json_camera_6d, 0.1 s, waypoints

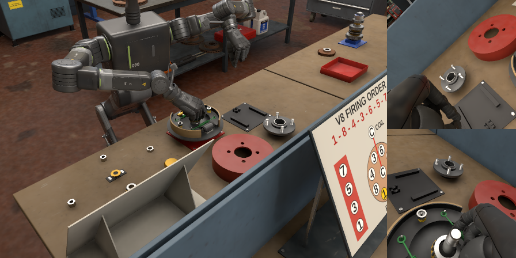R 6 -53 1331, 12 55 82, 95 16 -25, 27, tips 16 17 124, 16 74 125, 6 44 63, -10 43 56, -22 42 51. L 172 -267 1399, 2 82 58, -57 -46 68, 0, tips 14 -37 123, 19 -49 125, 6 -44 68, -10 -41 61, -21 -40 55. Base. Camera 1639, -3 -81 -58
{"right": {"position": [0.006, -0.053, 1.331], "rotation": [0.271, -0.817, 0.509, 0.955, 0.161, -0.251], "gripper": 0.027, "thumb": [0.016, 0.017, 0.124], "index": [0.016, 0.074, 0.125], "middle": [0.006, 0.044, 0.063], "ring": [-0.010, 0.043, 0.056], "little": [-0.022, 0.042, 0.051]}, "left": {"position": [0.172, -0.267, 1.399], "rotation": [-0.824, 0.340, -0.452, -0.566, -0.464, 0.682], "gripper": 0.000, "thumb": [0.014, -0.037, 0.123], "index": [0.019, -0.049, 0.125], "middle": [0.006, -0.044, 0.068], "ring": [-0.010, -0.041, 0.061], "little": [-0.021, -0.040, 0.055]}, "base": [0.000, 0.000, 0.000]}

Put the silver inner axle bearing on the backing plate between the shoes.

{"right": {"position": [0.006, -0.043, 1.338], "rotation": [0.270, -0.821, 0.504, 0.954, 0.155, -0.258], "gripper": 0.013, "thumb": [0.018, 0.035, 0.121], "index": [0.017, 0.057, 0.122], "middle": [0.006, 0.045, 0.063], "ring": [-0.011, 0.044, 0.055], "little": [-0.021, 0.041, 0.052]}, "left": {"position": [0.172, -0.267, 1.398], "rotation": [-0.824, 0.341, -0.451, -0.565, -0.464, 0.682], "gripper": 0.000, "thumb": [0.015, -0.041, 0.122], "index": [0.018, -0.050, 0.125], "middle": [0.006, -0.044, 0.068], "ring": [-0.010, -0.041, 0.062], "little": [-0.021, -0.040, 0.055]}, "base": [0.000, 0.000, 0.000]}
